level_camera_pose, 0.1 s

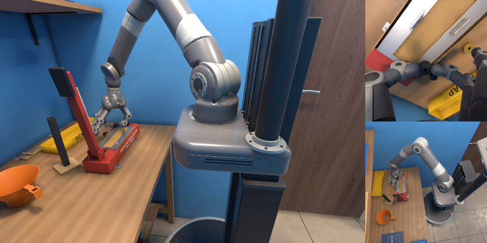R -347 429 859, -10 99 -7, -83 -12 -55, 18, tips 0 -23 157, 30 95 176, 0 18 159, -30 95 176. Base. Camera 511, 0 43 90, 100 1 0
R413607465490599493417488445018t500500500i500500500m500500500r500500500 B500500500

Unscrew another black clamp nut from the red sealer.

R413606465490599493417488445004t500508497i500499500m500489495
